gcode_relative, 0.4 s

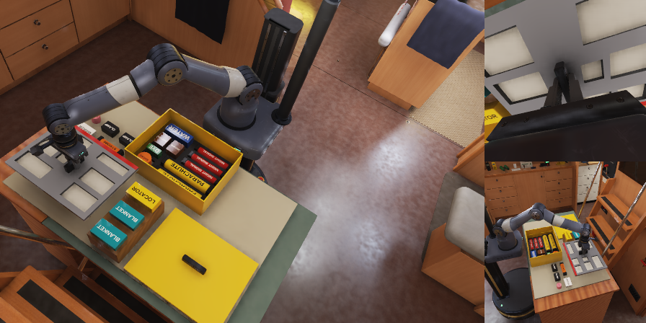R 627 -293 143, 0 0 -100, 0 -100 0, 16. Base. Camera 985 354 1191, -56 -16 -81, -52 83 19

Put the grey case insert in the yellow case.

G91 G1 X-62.7 Y56.1 Z25.3 A0.0 B0.0 C0.0 S8.3
